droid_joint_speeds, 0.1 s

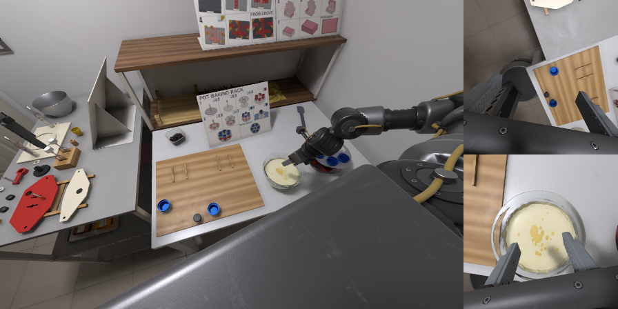R joints 70 85 -101 132 -47 -31 114, 355 -438 926, 35 6 -94, 16 -99 0, 63. L joints 145 35 -132 115 -68 37 -154, 460 300 1242, 0 0 -100, 72 -69 0, 110. Torso joints 825. Base. Head -26 54. Camera 116 -32 1511, 53 -25 -81, -43 -90 0

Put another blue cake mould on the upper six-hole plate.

[-0.19, -0.74, 0.06, 0.20, -0.06, -0.35, -0.09, 0.43, -0.02, 0.01, 0.00, 0.02, 0.01, -0.03, 0.02, 0.00, 0.010, 0.000, 0.000, 0.00, 0.00, 0.00]
